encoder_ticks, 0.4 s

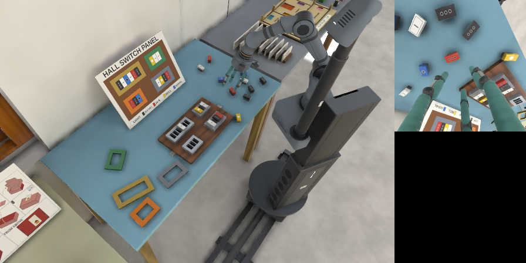R joints 39 -96 30 98 -155 -44 121, 394 306 1049, 2 29 -96, -89 -44 -15, 64. Torso joints 841. Base. Camera -592 905 2219, 53 -22 -82, -36 -93 1
2489,958,2393,3165,284,1551,3429,64,841,0,0,2048

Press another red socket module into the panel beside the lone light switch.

2525,977,2455,3158,350,1575,3209,64,841,0,0,2048
